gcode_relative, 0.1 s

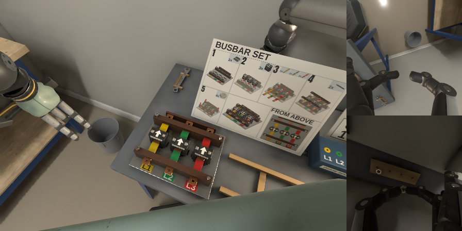R 599 -431 60, 8 -1 -100, 15 99 0, 7, tips 0 -15 129, 23 88 140, 0 10 131, -23 88 140. L 476 278 175, 33 4 -94, 72 63 28, 19, tips 0 20 129, 23 -103 129, 0 -18 130, -23 -103 129. Base. Head -9 56. Camera 124 -12 593, 55 -9 -83, -16 -99 0

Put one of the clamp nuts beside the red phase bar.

T1 G91 G1 X10.1 Y11.3 Z7.7 A0.6 B0.2 C-4.8 S0.0
T2 G91 G1 X0.0 Y0.0 Z0.0 A0.0 B0.0 C0.0 S19.6
